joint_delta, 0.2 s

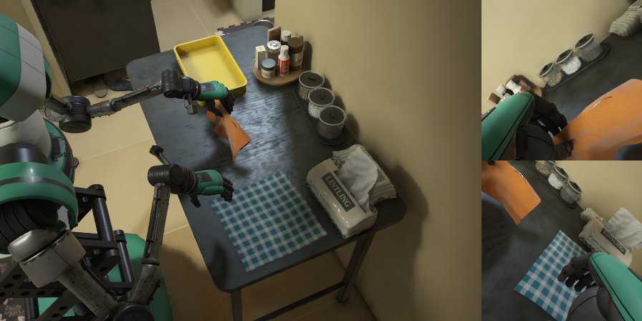R joints 30 44 -43 132 22 -85 48, 426 -111 105, 1 -1 -100, 99 17 1, 57, tips 15 11 124, 21 83 126, 4 82 125, -13 83 121, -27 85 109. L joints 21 18 -17 109 2 -69 25, 575 184 93, 23 1 -97, -97 -4 -23, 8, tips 16 -38 123, 21 -60 125, 4 -60 125, -12 -58 121, -27 -58 109. Torso joints 241. Base. Camera 278 -775 1127, 21 58 -79, 93 -37 -2

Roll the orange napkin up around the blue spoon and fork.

R500500500500501500500499t500500500r500501500l500500499 L557488494413512564481492t501487495i499509497m500504499r500500500l500500500 B500500500
